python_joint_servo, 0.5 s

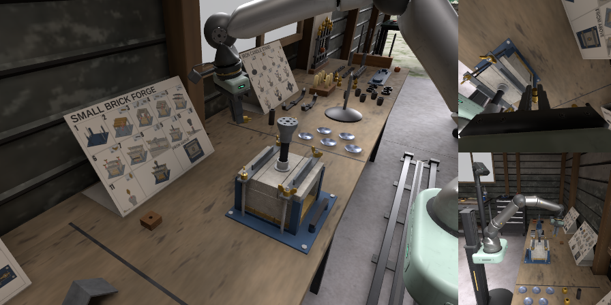R joints 15 39 38 79 -30 80 -33, 599 48 237, -12 -16 -98, 85 -53 -2, 11. Torso joints 518. Base. Camera 252 665 556, 44 -73 -52, -86 -52 0
arm.servo_j([0.267, 0.682, 0.660, 1.374, -0.523, 1.405, -0.569])
arm.gripper.move(0.011)
torso.move(0.518)
base.move(0.000, 0.000, 0.000)

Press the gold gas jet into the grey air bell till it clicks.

arm.servo_j([0.773, 0.439, 0.952, 1.719, -0.059, 1.022, -0.966])
arm.gripper.move(0.000)
